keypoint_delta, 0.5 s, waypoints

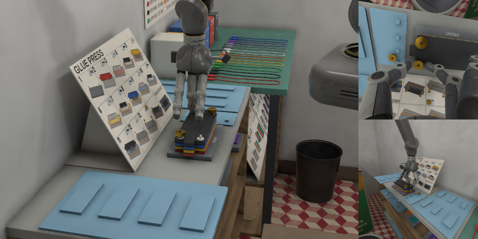R 38 533 1365, 0 100 0, -16 0 -99, 29, tips 0 -28 176, 30 118 163, 0 25 178, -30 124 157. Base. Camera 616, 0 39 92, 100 1 0

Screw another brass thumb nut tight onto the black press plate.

R499505500462499483541499517t500500500i500502497m500499500r500500500 B500500500
